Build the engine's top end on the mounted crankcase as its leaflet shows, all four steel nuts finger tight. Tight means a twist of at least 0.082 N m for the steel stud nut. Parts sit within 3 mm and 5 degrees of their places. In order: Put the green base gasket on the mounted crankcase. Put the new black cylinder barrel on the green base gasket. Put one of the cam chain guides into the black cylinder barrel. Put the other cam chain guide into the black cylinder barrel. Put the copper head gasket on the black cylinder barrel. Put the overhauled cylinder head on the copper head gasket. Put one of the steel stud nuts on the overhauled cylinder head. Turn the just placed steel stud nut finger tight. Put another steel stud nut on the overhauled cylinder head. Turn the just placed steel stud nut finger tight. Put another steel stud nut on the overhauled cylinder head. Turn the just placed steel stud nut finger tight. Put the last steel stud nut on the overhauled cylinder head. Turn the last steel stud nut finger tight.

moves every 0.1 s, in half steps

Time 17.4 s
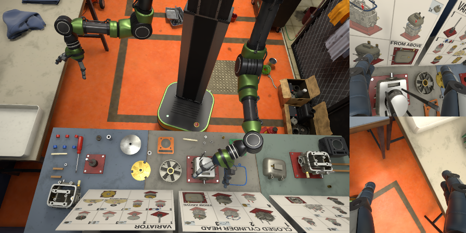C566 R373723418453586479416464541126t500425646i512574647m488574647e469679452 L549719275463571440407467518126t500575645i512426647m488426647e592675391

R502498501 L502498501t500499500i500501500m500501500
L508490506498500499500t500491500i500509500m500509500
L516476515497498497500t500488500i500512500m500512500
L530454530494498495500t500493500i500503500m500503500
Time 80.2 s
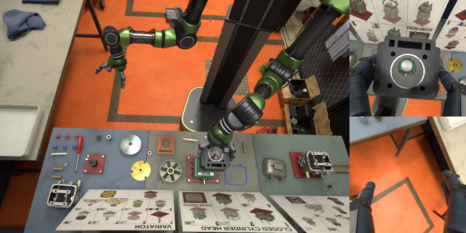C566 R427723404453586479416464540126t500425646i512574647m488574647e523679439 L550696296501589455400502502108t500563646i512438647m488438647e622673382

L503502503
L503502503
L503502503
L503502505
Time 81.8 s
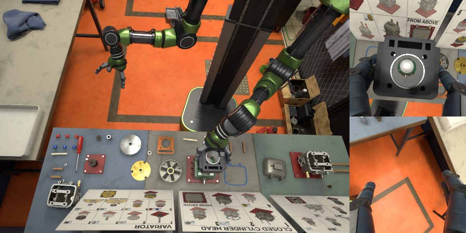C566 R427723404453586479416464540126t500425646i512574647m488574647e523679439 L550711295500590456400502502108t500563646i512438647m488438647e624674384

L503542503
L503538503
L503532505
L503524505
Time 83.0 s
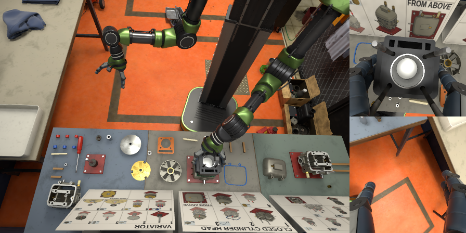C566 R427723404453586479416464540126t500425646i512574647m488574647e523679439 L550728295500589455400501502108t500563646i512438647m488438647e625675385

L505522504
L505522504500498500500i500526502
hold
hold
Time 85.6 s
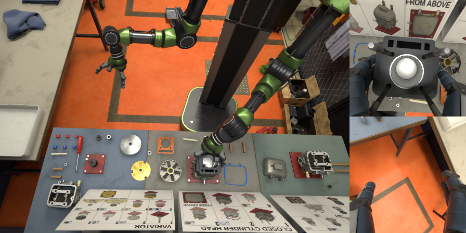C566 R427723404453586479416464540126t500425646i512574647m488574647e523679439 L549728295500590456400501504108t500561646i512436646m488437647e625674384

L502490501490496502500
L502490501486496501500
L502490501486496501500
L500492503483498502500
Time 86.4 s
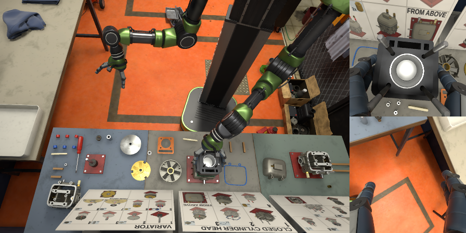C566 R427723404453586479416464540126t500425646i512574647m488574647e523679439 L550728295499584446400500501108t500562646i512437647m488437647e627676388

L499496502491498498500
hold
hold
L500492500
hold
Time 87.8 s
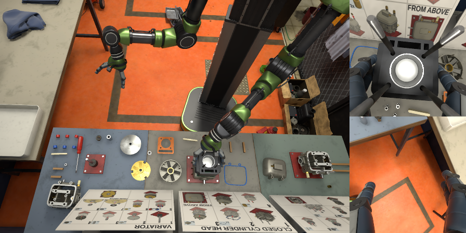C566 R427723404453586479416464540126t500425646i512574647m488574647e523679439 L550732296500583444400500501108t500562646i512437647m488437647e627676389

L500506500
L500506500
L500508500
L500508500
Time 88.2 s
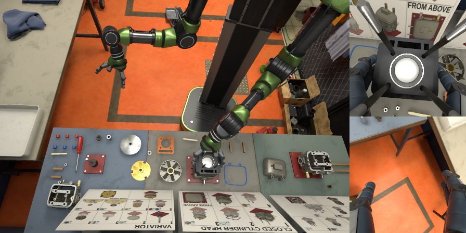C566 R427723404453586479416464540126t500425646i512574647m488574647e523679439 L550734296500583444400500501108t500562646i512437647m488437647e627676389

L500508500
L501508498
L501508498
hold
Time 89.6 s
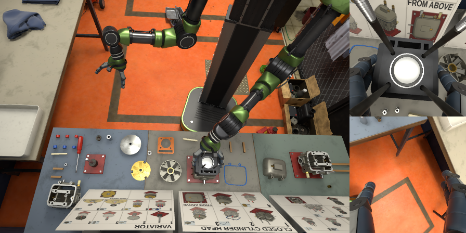C566 R427723404453586479416464540126t500425646i512574647m488574647e523679439 L550736296500582443400500501108t500562646i512437647m488437647e627676389

hold
L502492504
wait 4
R505488509496510499500t500507500i500493500m500493500 L503498503t500482502i500516502m500517502
R507476516493524496500t500512500i500488500m500488500 Lt500498500i500501500m500502500
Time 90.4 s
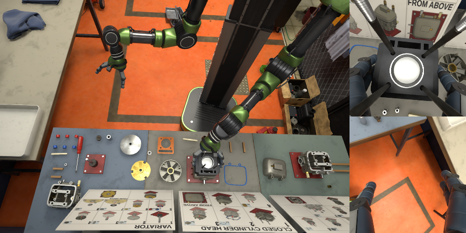C566 R427723404453586479416465542126t500427646i512572647m488572647e523679439 L550736296500582443400500501108t500562646i512437646m488436647e627676389

R510462526485542493500t500511500i500489500m500489500 Lt500501500i500499500m500499500
R512452533481554492500t500511499i500490499m500490499 L502496504t500502500i500497500m500498500
R512444539476562491500t500511500i500489500m500489500 L502490510504500498500t500503501i500497501m500497501
R513440541475566490500t500511500i500489500m500489500 L502480520t500507500i500494500m500493500
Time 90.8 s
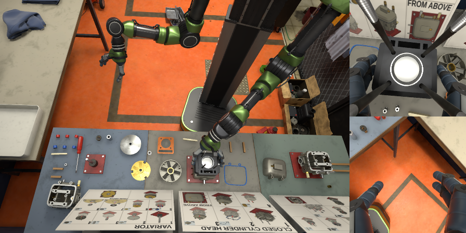C566 R429714410452586485434475571094t500444646i512555647m488555647e527680440 L550735296500582443400500501116t500566646i512432647m488432647e627676389

R514438543475568490500t500512500i500488500m500488500 L504460539t500510500i500492500m500493500
R513438541475568490500t500511500i500489500m500489500 L506442559i500494500
R514438543475568490500t500511500i500489500m500489500 L509426574502498501500i500498500
R514438543475568490500t500511500i500488500m500488500 L511416579503496503500
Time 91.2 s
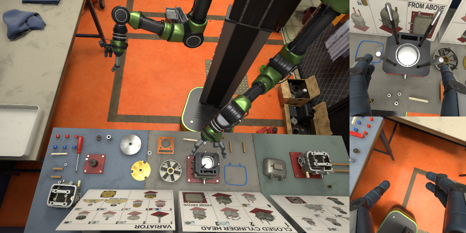C566 R430705417453588491463489592070t500456646i512543647m488543647e532680442 L550727305500583444400501501126t500575646i512425646m488426646e631678394

R514438543475568490500t500512500i500488500m500488500 L523408573508488509500
R513438541476568491500t500512500i500488500m500488500 L538404564517480517500
R513438541476568491500t500512500i500488500m500488500 L557404547527470527500
R513440541478568489500t500513500i500488500m500488500 L571406530535460534500
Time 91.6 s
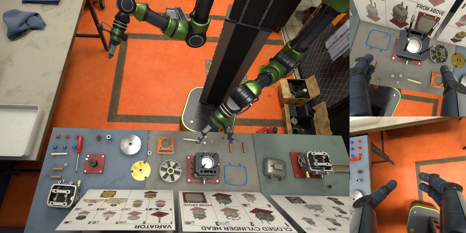C566 R432695424456590497503505600042t500470646i512529647m488529647e536681442 L555710316498587451401492491126t500575646i512426646m488426646e638680401

R514438543476570488500t500503500i500499500m500499500 L579410518538454539500
R513438541475568490500t500509497i500493498m500493498 L581414512540452540500
R511440543476568491500t500504500i500496500m500496500 L578420509538456539500
R511442540478564492500t500505500i500495500m500495500 L570426509535460534500
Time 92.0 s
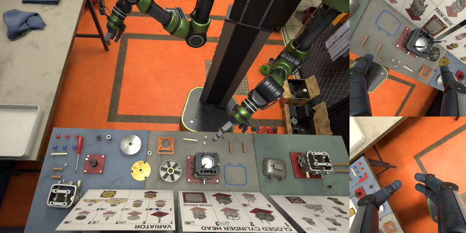C566 R434683432463593501548518586024t500480645i512521646m488521646e537681443 L569694319484595472413473458126t500575646i512426646m488426646e643681404

R509452533482552493500t500501501i500496501m500496501 L556442507527468527500
R508464525487538494500t500510497i500492498m500492498 L541460507519478518500
R506480515493522496500t500501500i500498500m500498500 L523478503511488509500
Rt500498501 L510490503505494504500
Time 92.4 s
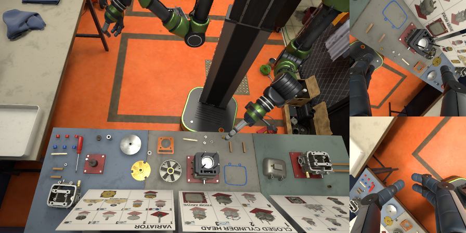C566 R435678436466594501566523572014t500485644i512516646m488516646e535681443 L575687320477595480423470444126t500575646i512426646m488426646e644681405

hold
hold
R502498501500500500500m500501500
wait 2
R503498503
R505498504 L502500501
hold
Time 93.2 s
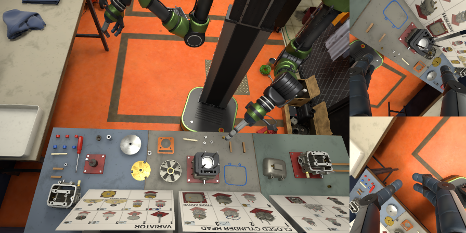C566 R435678436466594501566523572020t500481646i512517647m488518647e535681443 L575687321477595480423470444126t500575646i512426646m488426646e644681405

L502500501
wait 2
R503498503 B500498501
B500494505
B499488511
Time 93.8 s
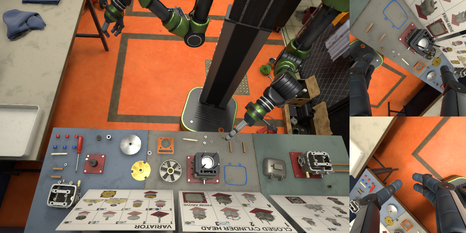C566 R435677435466594501566523572020t500481646i512517647m488518647e534681443 L575688320477595480423470443126t500575646i512426646m488426646e643681405

B498480517
B498473522
B498467527
B498462532
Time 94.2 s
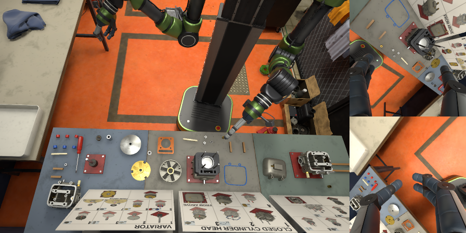C566 R426677429466594499561523576020t500481646i512517647m488518647e524681442 L573688323479595478427470438126t500575646i512426646m488426646e635681412

B498456537
B498452541
L500500500 B498447545
B498444548
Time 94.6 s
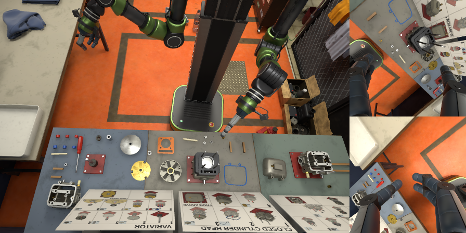C566 R409677414466594495551523583020t500481646i512517647m488518647e505681440 L569688327482595476435470430126t500575646i512426646m488426646e620681423

B498440550
B497438552
B497436554
B498435555
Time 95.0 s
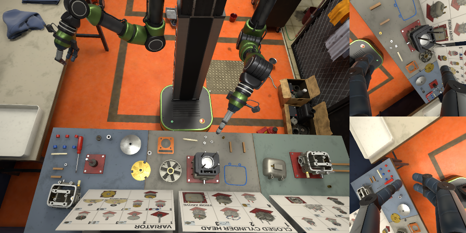C566 R390678393468594490537523590020t500481646i512517647m488518647e482681433 L562688332486595473447470421126t500575646i512426646m488426646e597681435

B498435555
B498435555
B498436554
B498438552
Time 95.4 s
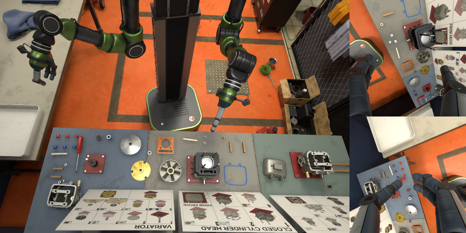C566 R375678367470594485522523595020t500481646i512517647m488518647e458681421 L554688335490595471461470413126t500575646i512426646m488426646e572681442

B498441550
B498444548
B498448544
B498453540
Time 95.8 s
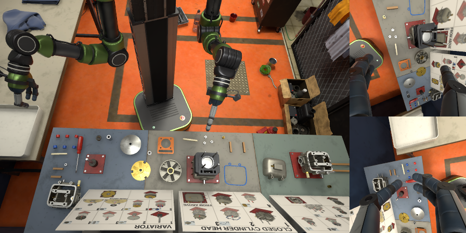C566 R365678342473594480508523597020t500481646i512517647m488518647e440681409 L546688337495595470474470408126t500575646i512426646m488426646e549681446

B498458536
B498463532
B498469526
B498475521
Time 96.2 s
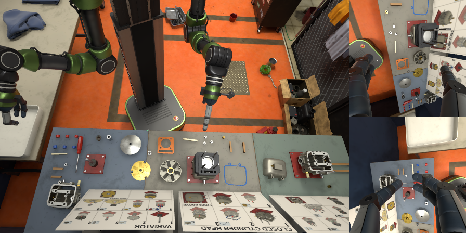C566 R361678325475594478498522597020t500481646i512517647m488518647e428681399 L542688338498595470483470406126t500575646i512426646m488426646e533681446

B498482516
B499488510
hold
hold
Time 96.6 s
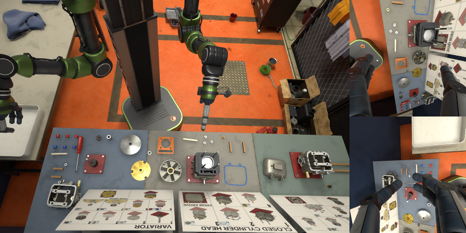C566 R359678319475594477495523597020t500481646i512517647m488518647e425681395 L540688338499595470486470406126t500575646i512426646m488426646e528681446

hold
hold
hold
hold
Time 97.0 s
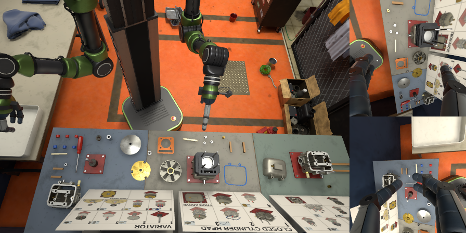C566 R360677320475594477495523597020t500481646i512517647m488518647e425681395 L541688338499595470486470406126t500575646i512426646m488426646e528681446

R499502502 L499500502
R500508503e500510500 L500508503e500510500
R502518504e500520500 L502520504e500520500
R502530504e500536500 L502532504e500536500
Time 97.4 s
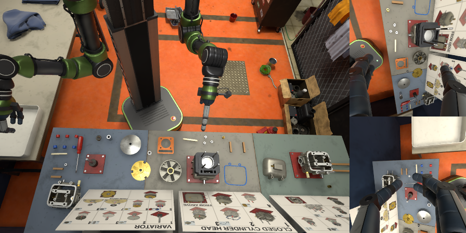C566 R360679319475594477495523597020t500481646i512517647m488518647e425682395 L540689338499595470486470406126t500575646i512426646m488426646e528682446

R502542504e500544500 L502544504e500544500
R500556503e505550504 L500556503e499550504
R500560503e506552505 L500560503e498552506
R500560503e506552505 L500560503e499552504
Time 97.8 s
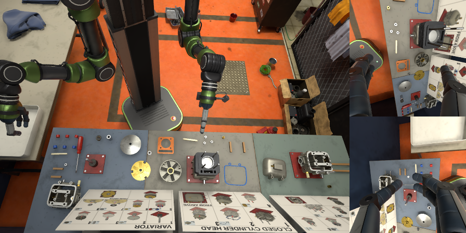C566 R360687319475594477495523597020t500481646i512517647m488518647e425690396 L540697338499595470486470406126t500575646i512426646m488426646e528690447

R500554503e503552503 L500554503e500552503
R500548503e500552500 L500548503e500552500
R500548503e498552499 L500548503e500552500
R500550503e500552500 L500550503e500552500
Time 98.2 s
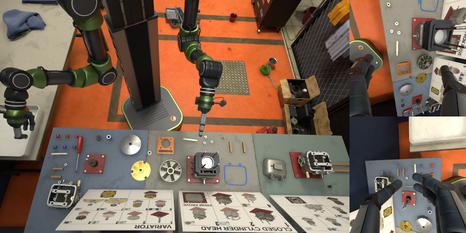C566 R360697319475594477495523597020t500481646i512517647m488518647e426699396 L540707338499595470486470406126t500575646i512426646m488426646e528699447

R500548503e500552500 L500550503e500552500
R500550503e500552500 L500550503e500552500
R500550503e500552500 L500550503e500552500
R500548503e500552500 L500548503e500552500
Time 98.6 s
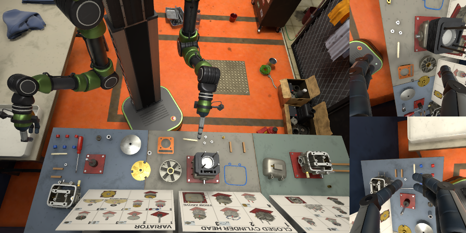C566 R360707319475594477495523597020t500481646i512517647m488518647e426708396 L540717338499595470486470406126t500575646i512426646m488426646e528708447

R500548503e500552500 L500548503e500552500
R500548503e498552499 L500548503e500552500
R500550503e500552500 L500550503e500552500
R500550503e500552500 L500550503e500552500
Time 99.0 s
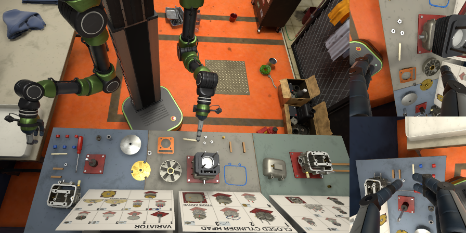C566 R360716319475594477495523597020t500481646i512517647m488518647e426717396 L540726338499595470486470406126t500575646i512426646m488426646e528717447

R500550503e500552500 L500552503e500552500
R500550503e500552500 L500552503e500552500
R500548503e500552500 L500548503e500552500
R500542503e495550496 L500540503e501552496
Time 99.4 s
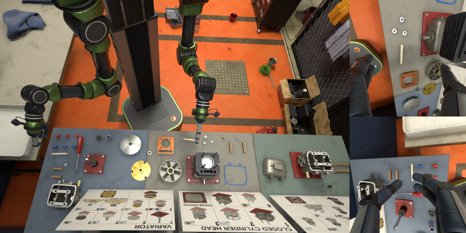C566 R360725319475594477495523597020t500481646i512517647m488518647e426726396 L540735338499595470486470406126t500575646i512426646m488426646e528726447

R500530503e494544495 L500530503e501544493
R500516503e494528495 Le501528496
L500506503
hold
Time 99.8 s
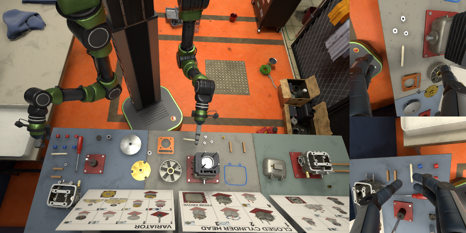C566 R360729319475594477495523597020t500481646i512517647m488518647e425732395 L540738338499595470486470406126t500575646i512426646m488426646e528732446

hold
Lt500494500i500506500m500506500
Lt500488500i500513500m500513500
R500500503 Li500512500m500512500
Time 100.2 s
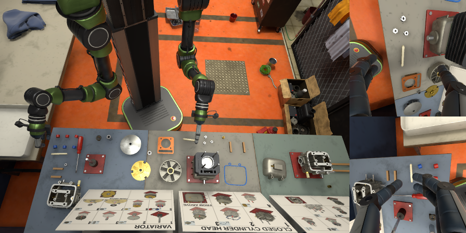C566 R360729319475594477495523597020t500481646i512517647m488518647e425732395 L540739338499595470486470406119t500569646i512433647m488433647e528732446

Lt500490499i500511500m500511500
Lt500490500i500512500m500511500
Lt500489500i500512500m500512500
Lt500489500i500512500m500511500
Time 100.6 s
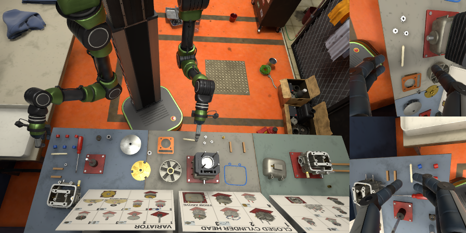C566 R360729320475594477495523597020t500481646i512517647m488518647e425732395 L540739338499595470486470406088t500554646i512449647m488449647e528732446

Lt500489500i500512500m500512500
Lt500489500i500512500m500512500
Lt500489500i500512500m500512500
Lt500489500i500512500m500512500
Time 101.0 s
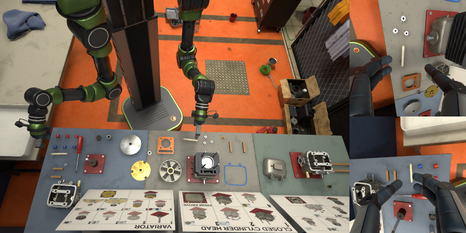C566 R360729319475594477495523597020t500481646i512517647m488518647e425732395 L540739338499595470486470406060t500541646i512463647m488463647e528732446

Lt500488500i500512500m500512500
Lt500488500i500512500m500512500
Lt500488500i500512500m500512500
Lt500488500i500505500m500506500
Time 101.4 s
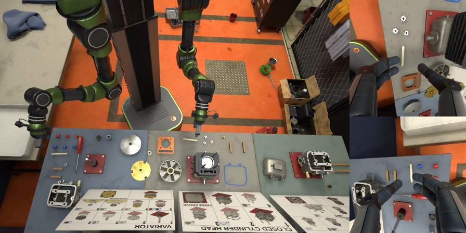C566 R360729319475594477495523597020t500481646i512517647m488518647e425732395 L540739338499595470486470406032t500527646i512477647m488477647e528732446

Lt500494500i500505500m500506500
Lt500498499i500502499m500502499
Lt500494498i500507499m500506499
L500504500503500500500t500498500i500501500m500501500
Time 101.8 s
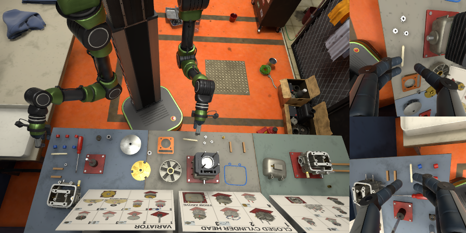C566 R360729319475594477495523597020t500481646i512517647m488518647e425732395 L540739338499595470486470406021t500520645i512482646m488481646e528732446

L501516496510500500500t500494498i500503499m500504499
L500534490521500499500t500501501i500499501m500499501
L501560480535498498500m500499500
L500576474541498497500
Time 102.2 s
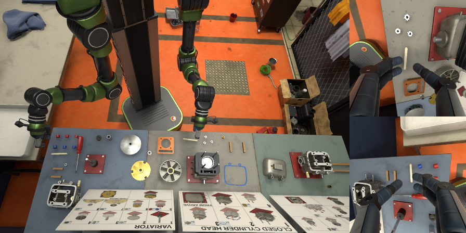C566 R360729320475594477495523597020t500481646i512517647m488518647e425732395 L541746336499599484487484402021t500519645i512481647m488481646e529731441

L499582476538498498500
L498576483527500499500
L499564494516500500500
L499548502
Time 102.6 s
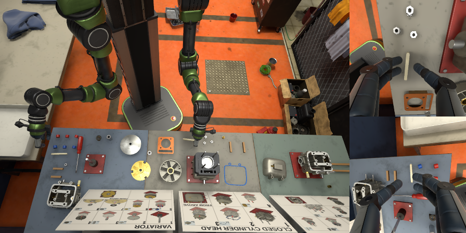C566 R360729319475594477495523597020t500481646i512517647m488518647e425732395 L540759333500600500487500401021t500520646i512481647m488481646e530730432

L500526503
hold
hold
hold
hold
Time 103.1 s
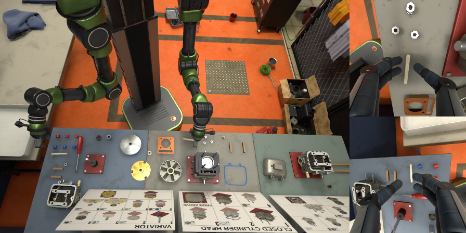C566 R360729319475594477495523597020t500481646i512517647m488518647e425732395 L540762333500600500487500401021t500520646i512481647m488481646e530730433

L500502503
L500506503
L500512503
L502512501
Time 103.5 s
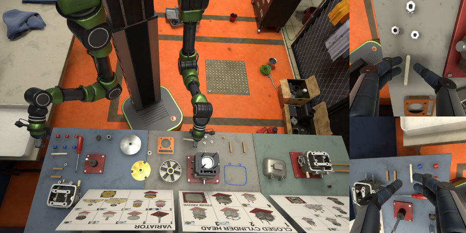C566 R360729319475594477495523597020t500481646i512517647m488518647e425732395 L540763333500600500487500401021t500520646i512481647m488481646e530730433

L502514501
L500514503
L500514503
L500512503
